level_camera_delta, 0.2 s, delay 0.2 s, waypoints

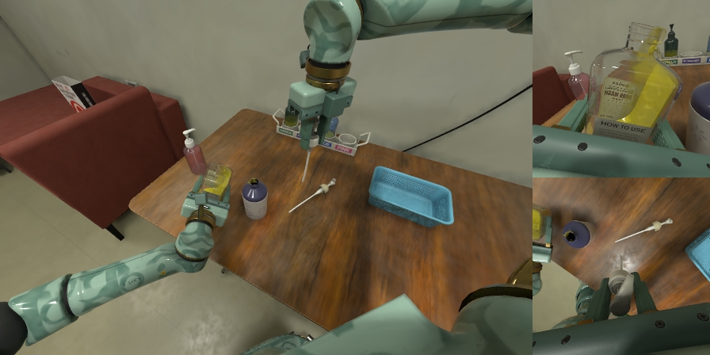R 99 255 337, 1 100 -1, 89 0 46, 29. L -155 445 372, 3 12 99, 91 41 -8, 72. Base. Head -20 48. Camera 556, 0 74 67, 100 0 0

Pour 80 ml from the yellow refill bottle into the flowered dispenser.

R500500500500500500494 L495505500499498475495 B500500500 E501500
